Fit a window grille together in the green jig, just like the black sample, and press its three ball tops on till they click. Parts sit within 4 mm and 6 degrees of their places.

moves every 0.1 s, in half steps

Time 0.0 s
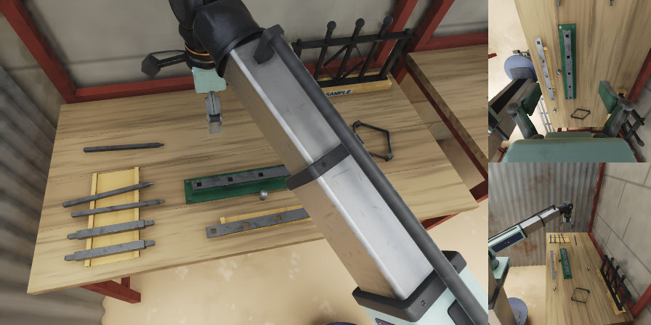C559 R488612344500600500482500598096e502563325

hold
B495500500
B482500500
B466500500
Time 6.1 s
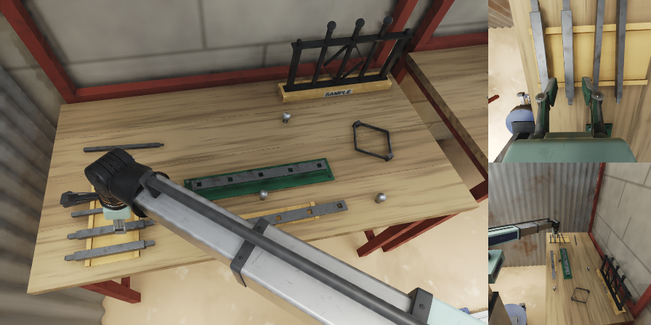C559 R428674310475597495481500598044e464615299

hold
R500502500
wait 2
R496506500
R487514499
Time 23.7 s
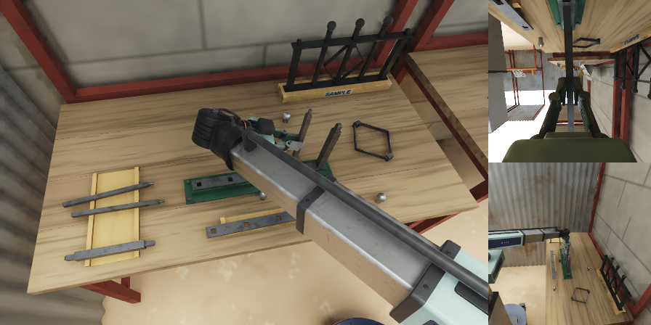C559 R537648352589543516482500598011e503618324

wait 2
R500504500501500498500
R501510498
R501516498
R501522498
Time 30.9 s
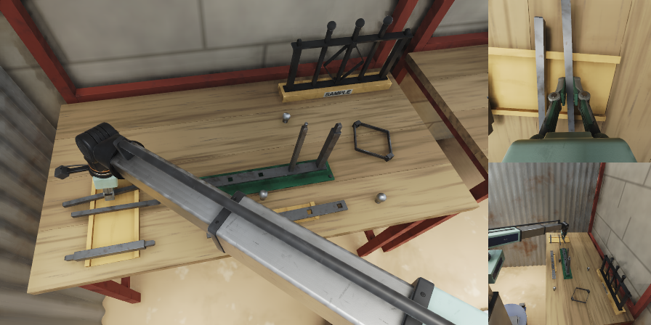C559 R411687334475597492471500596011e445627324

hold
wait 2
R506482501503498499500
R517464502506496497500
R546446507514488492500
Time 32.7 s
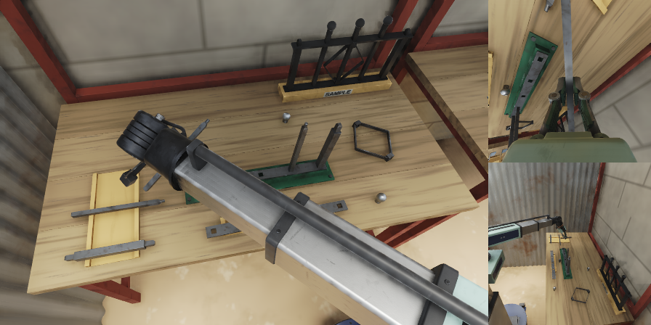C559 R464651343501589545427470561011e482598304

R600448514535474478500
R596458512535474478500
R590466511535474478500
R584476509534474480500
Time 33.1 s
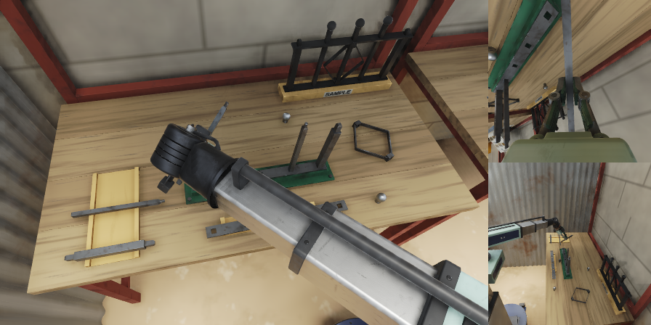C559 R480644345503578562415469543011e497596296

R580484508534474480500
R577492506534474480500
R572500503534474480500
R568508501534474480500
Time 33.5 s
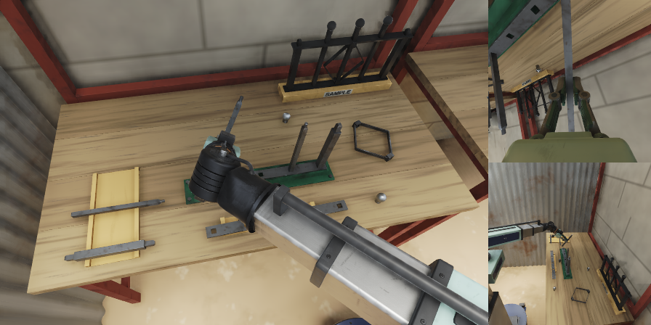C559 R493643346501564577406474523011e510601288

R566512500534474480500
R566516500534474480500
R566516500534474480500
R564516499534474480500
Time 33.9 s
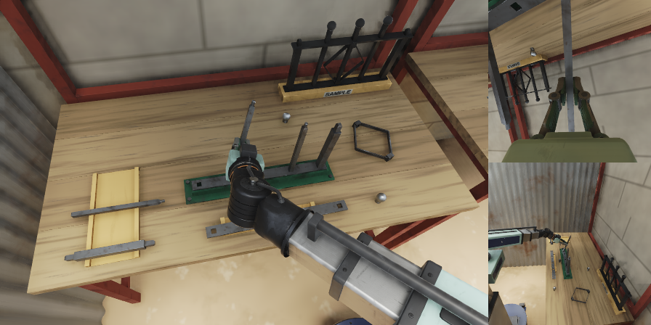C559 R504645347495547588402483503011e524611282

R563516498534474480500
R558516498530476482500
R552514497528480483500
R542512498521484486500
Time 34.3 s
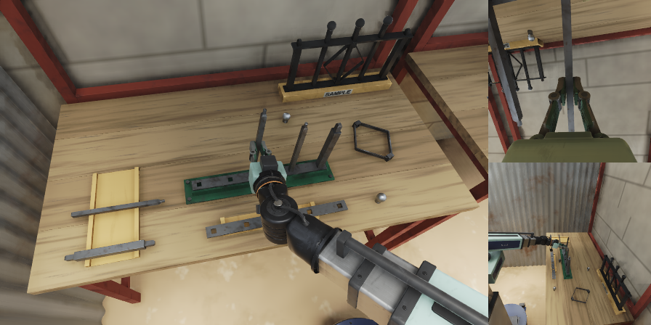C559 R514648347486532594401494488011e537620277

R533508498517486489500
R523506499512490491500
R516504500508494493500
hold
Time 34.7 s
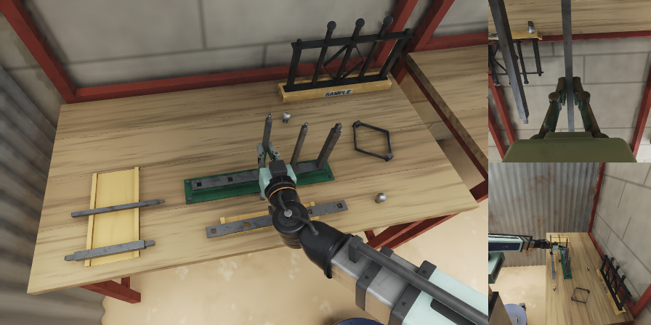C559 R518649347483526595402500482011e544624276

hold
hold
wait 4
R501504498
R501508498
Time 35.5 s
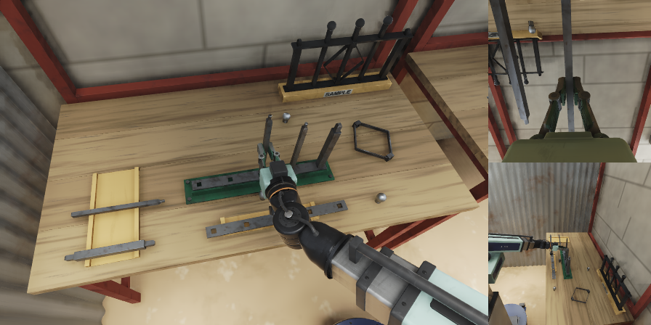C559 R518650346483526595402500482011e544625276

R501516498
R500520500500498500500
R500526500
R500528500
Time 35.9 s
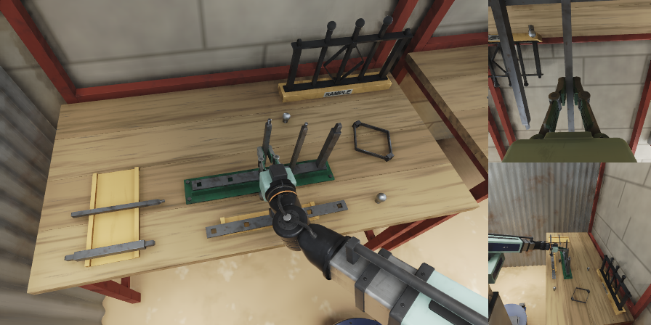C559 R518654346482526595402500481011e544628276

R500534500
R500536500
R500532500
R500524500
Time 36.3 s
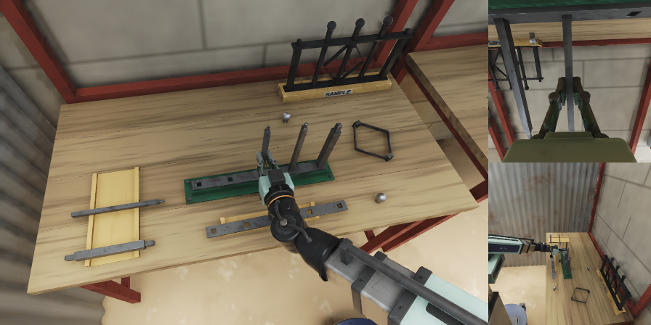C559 R518659346482526595402500481011e544633276

hold
hold
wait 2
R500500500500500500526
hold
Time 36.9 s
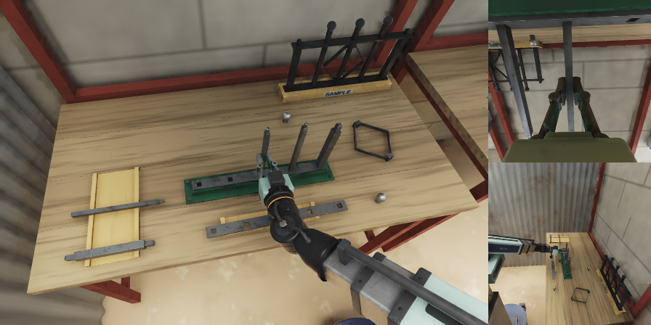C559 R518661346482526595402500481011e544634277

hold
hold
hold
hold
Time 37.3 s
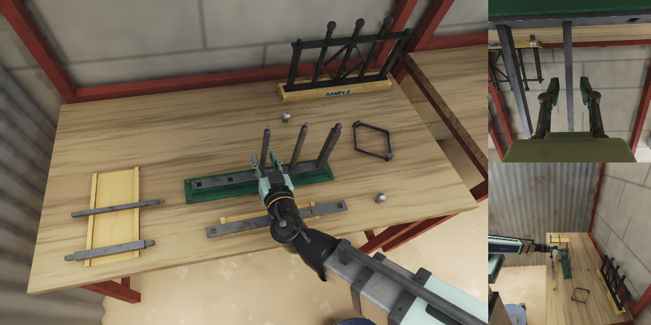C559 R518661346482526595402500481038e544634277

hold
hold
hold
hold
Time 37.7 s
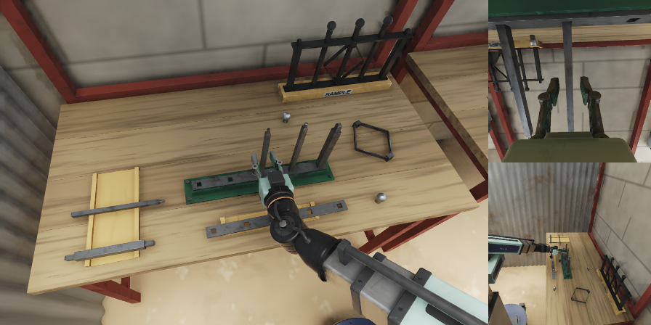C559 R518661346482526595402500481038e544634277

R503500481
R504500463498502504500
R499500456491510509500
R491502463481518514500
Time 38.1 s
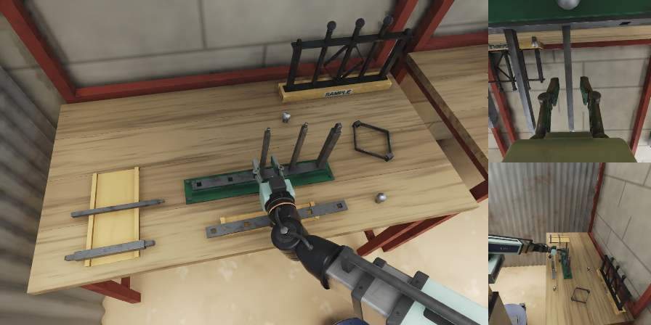C559 R519661342483527595402498483038e544633273

R482506474472524519500
R478508479468528521500
R477508480465528522500
R474508481465528522500
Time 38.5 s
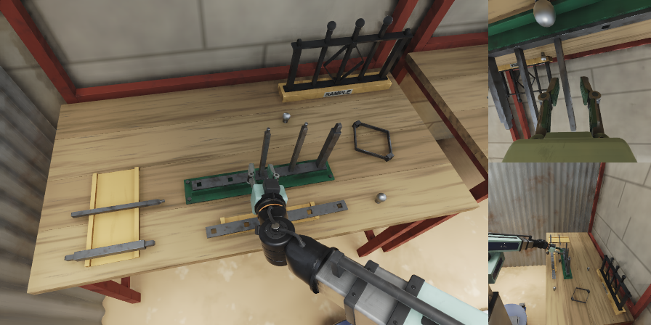C559 R515662338493542591401485499038e537628271

R475506484467528523500
R473506483467528523500
R470506484467528523500
R467508482465528522500
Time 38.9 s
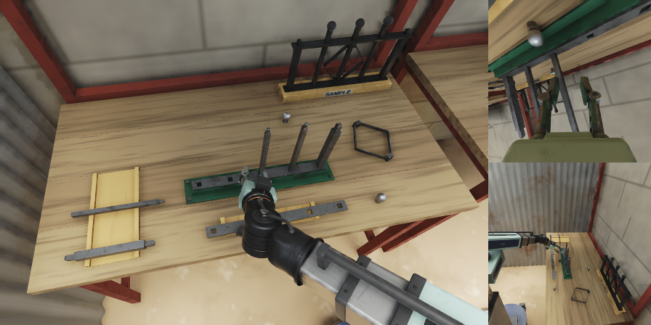C559 R511663335500558581405474519038e529621274

R460508485465530522500
R451510485467530523500
R441510486467528523500
R434512487467528523500
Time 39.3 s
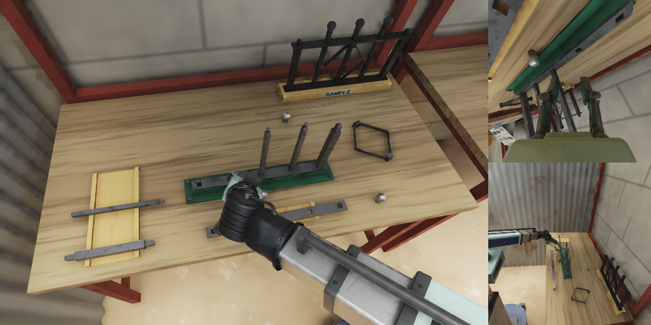C559 R503664332505573568415468541038e520616279

R426512489466528525500
R419514490466528525500
R411516492465528522500
R404516493465528522500
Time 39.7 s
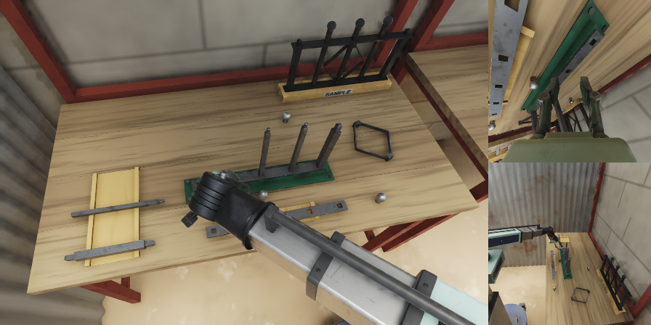C559 R490666330503586551428467561038e508612286

R399516493465528522500
R399516493467530523500
R397514492466530525500
R397514492466528525500
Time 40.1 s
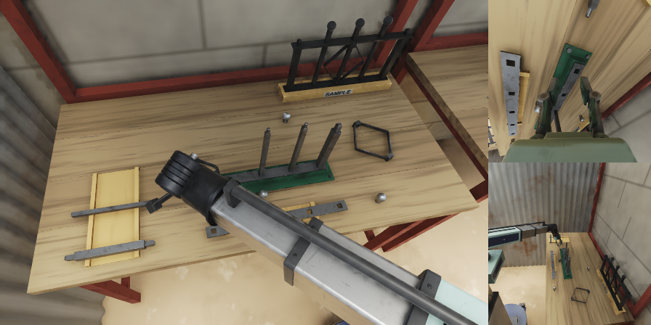C559 R473669329499594533444472578038e493611295

R397516492466528525500
R399516493467528523500
R399514493467528523500
R399514493467528523500
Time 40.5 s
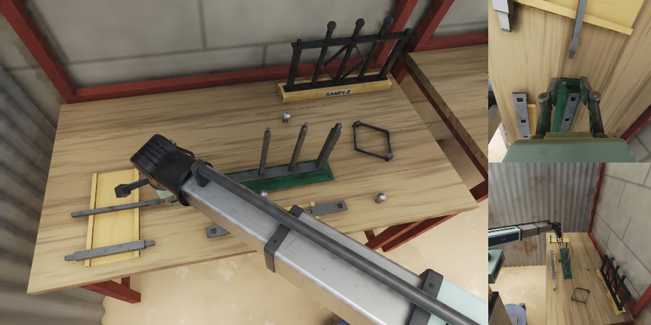C559 R456672328490598515461482590038e481612304

R405512494468526521500
R414512494471524520500
R429510495477520517500
R443508496482516513500
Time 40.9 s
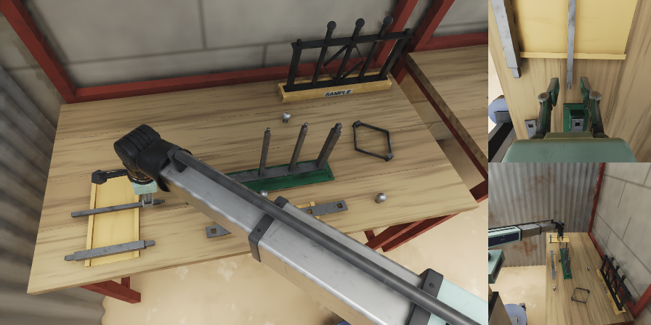C559 R441674326479598500476495597038e472614311

R461504497488512509500
R474504497492506507500
R487502499495504504500
hold
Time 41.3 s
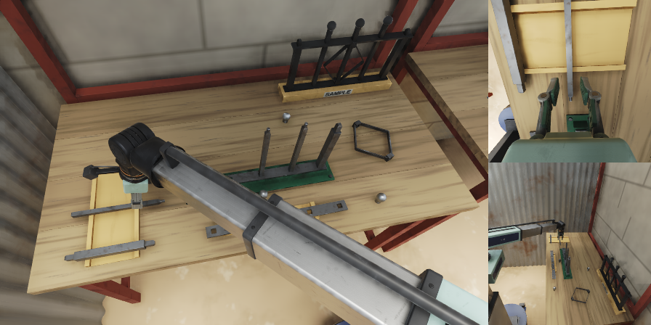C559 R435675326475597496482500598038e469615313

hold
hold
R492506498
R480512496
R458526493
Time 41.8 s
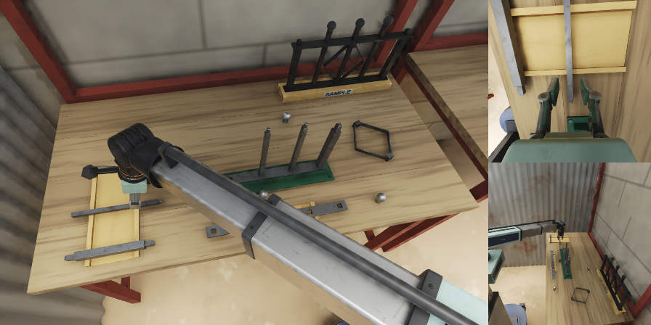C559 R434675326475597496482500598038e468616314

R441536491
R431546489
R431548489500502500500
R449544493
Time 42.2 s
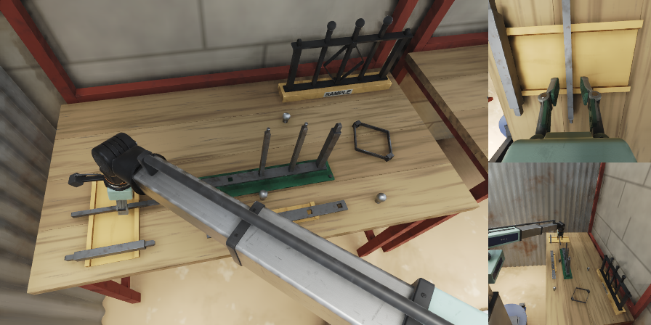C559 R423682324475597496482500598038e458622313

R473534495
R492522498
hold
hold
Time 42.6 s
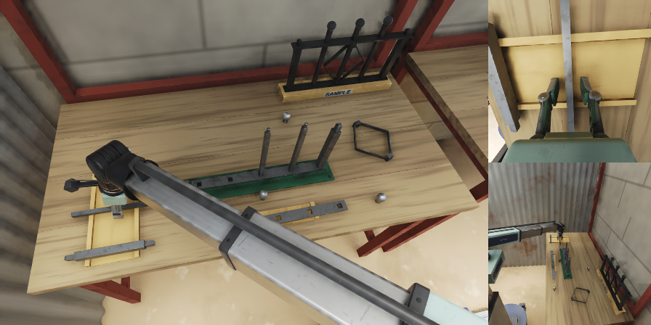C559 R420687323475597496483500599038e454626312

hold
hold
R500500500500500500462
hold
hold
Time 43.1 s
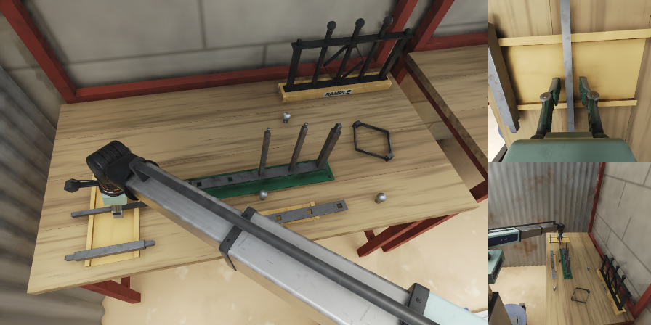C559 R420687323475597496483500599024e454626312

hold
hold
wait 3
R504484502503498499500
R511468504506496497500
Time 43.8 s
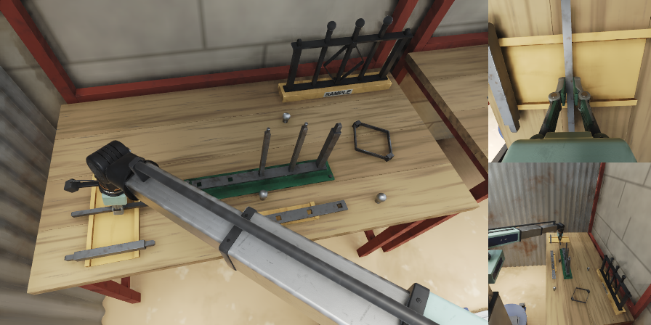C559 R420687324475597496483500599011e454626312

R533454507515488490500
R553450511522480485500
R569448515529474480500
R573448517532472479500
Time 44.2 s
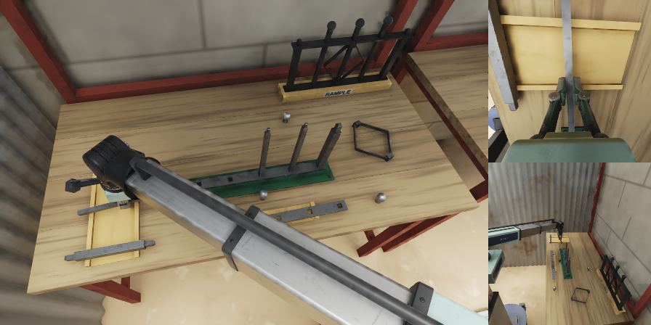C559 R427679325482598504473491596011e458618309

R575450516533472477500
R575452516533472477500
R574452518533472477500
R573450517533472477500
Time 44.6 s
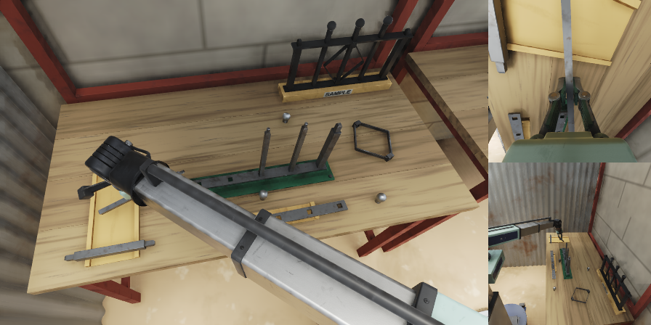C559 R440671328493597522455478587011e465611302

R573452517533472477500
R573452517533472477500
R573452517533472477500
R573450517533472477500
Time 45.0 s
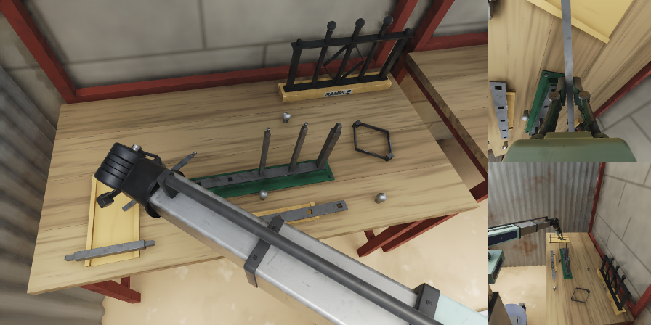C559 R452663331500592539438469572011e473607296

R574450515533472477500
R574450515533472477500
R573450517533472477500
R571452516533472477500
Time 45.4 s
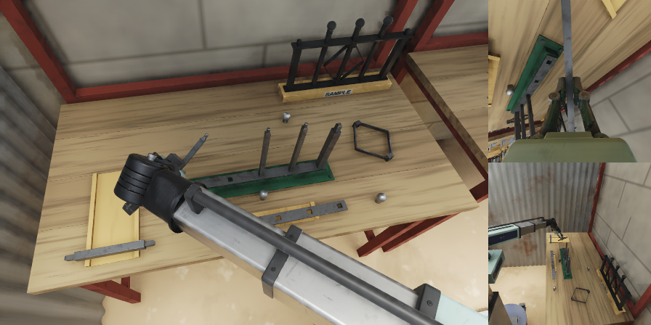C559 R465655334504582557423466554011e483604289

R568458517533472477500
R565462515533472477500
R561470513533472477500
R560476512533472477500
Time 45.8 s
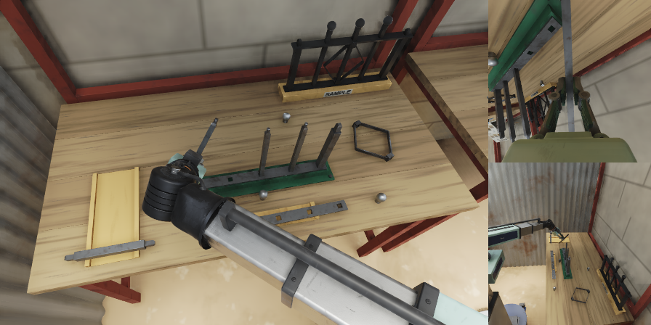C559 R476648337504569572411469534011e495605283

R555484512533472477500
R552488513533472477500
R546496512535472478500
R544502511533472477500
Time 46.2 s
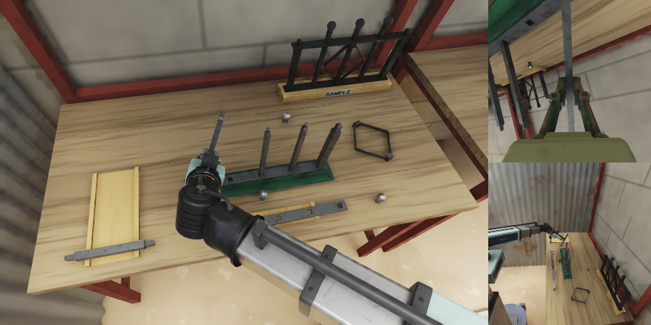C559 R485646339499554584404477513011e506610278

R541508509533472477500
R538510510533472477500
R535512508529474480500
R532510508526476482500
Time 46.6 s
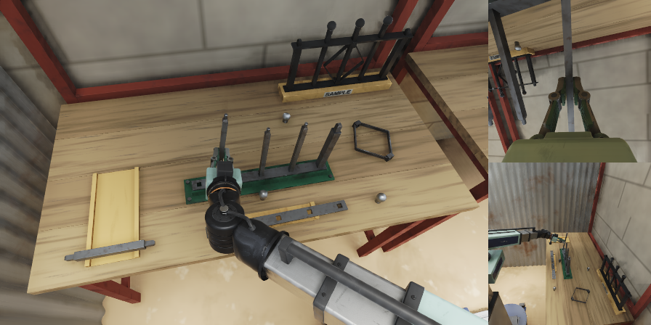C559 R492648341490537592401489494011e516619275

R527508505522482485500
R520506504518484487500
R515504501514490492500
R511502501507492495500
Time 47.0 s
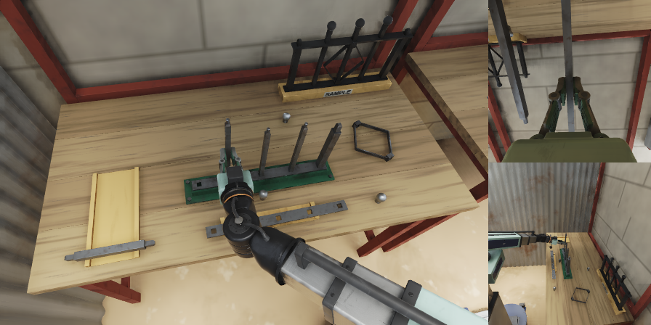C559 R495649342483527595401498483011e523625274

R506500501504496497500
hold
hold
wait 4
R500504500
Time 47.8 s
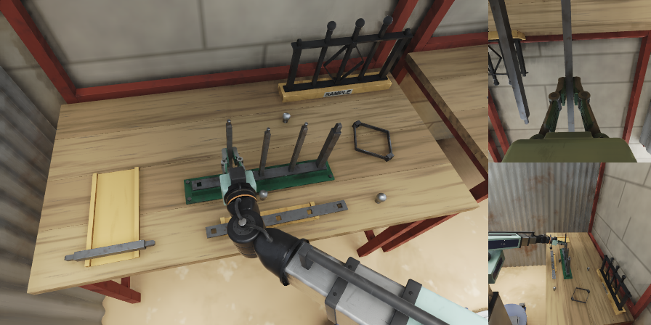C559 R496649342482526595402500481011e525625274

R500510500
R501516498503500499500
R501522498
R501526498
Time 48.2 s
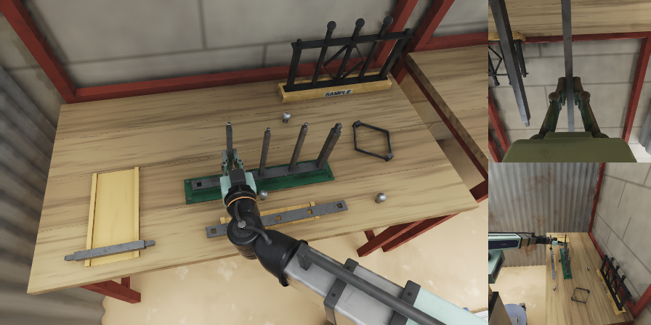C559 R496652342482525595402500481011e525628274

R500528500
R500532500
R500536500
R500534500
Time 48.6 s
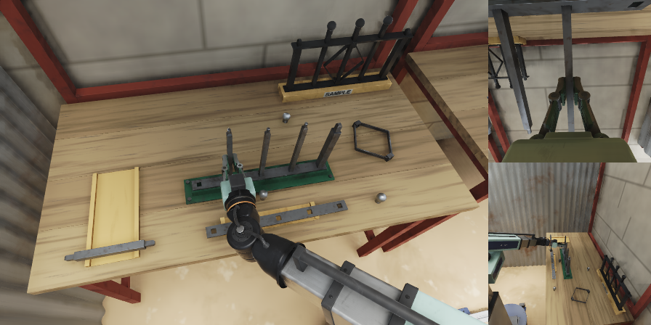C559 R496657342482525595402500481011e524633274

R500524500
hold
hold
hold
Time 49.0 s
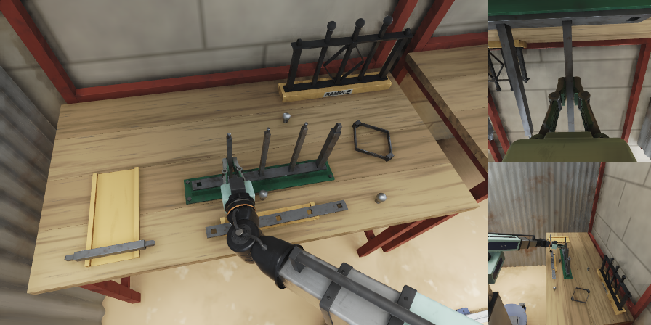C559 R496661342482525595402500481011e524635274

R500500500
hold
hold
R500500500500500500526
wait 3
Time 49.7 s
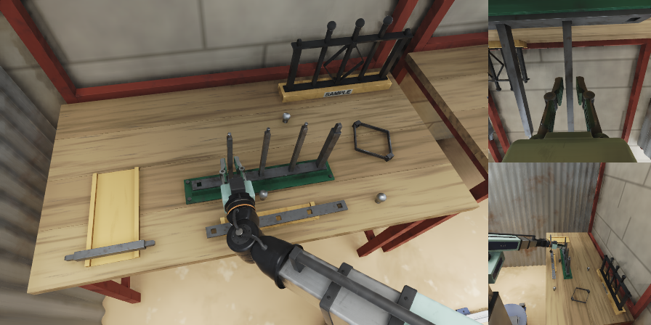C559 R496660342482525595402500481034e524635274

hold
hold
hold
hold
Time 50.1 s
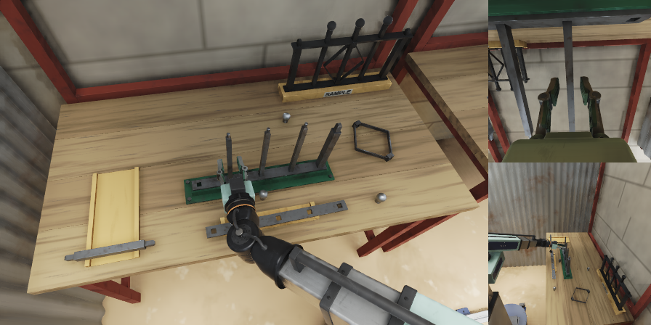C559 R496661342482525595402500481038e524635274

hold
hold
hold
hold
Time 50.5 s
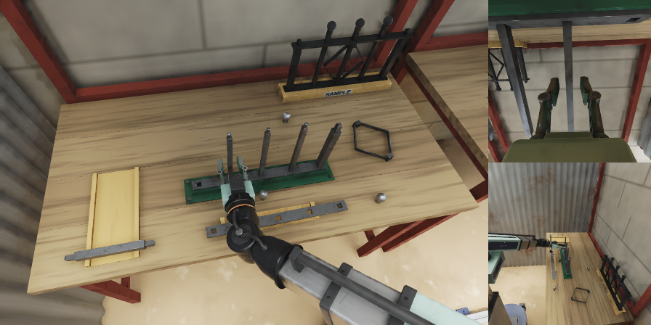C559 R496661342482525595402500481038e524635274

hold
hold
R502500480498502499500
R502500462496504503500
R493502450489510508500
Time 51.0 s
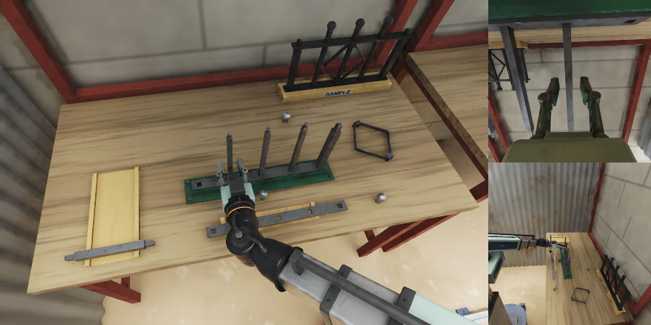C559 R496661340483526595402500482038e524635272

R480506453481516514500
R466510458472522519500
R458512463468526521506
R455512466467528523500
